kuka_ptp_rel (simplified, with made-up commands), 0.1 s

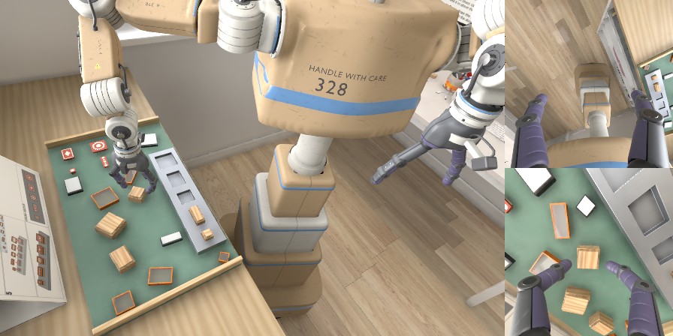R joints 81 105 -122 117 -52 -15 21, 122 -530 58, 0 0 -100, 25 97 0, 52, tips 0 -35 146, 0 34 146. L joints 135 -5 -107 86 -73 46 -90, 345 36 385, 0 0 -100, 0 -100 0, 126, tips 0 75 146, 0 -74 147. Torso joints 622. Base. Camera 670 -359 767, -66 17 -74, 10 98 15

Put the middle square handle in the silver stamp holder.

R: PTP_REL {A1 -0.16, A2 -0.52, A3 -0.69, A4 -0.43, A5 0.91, A6 -0.07, A7 -0.08}
R: GRIP(52.4)
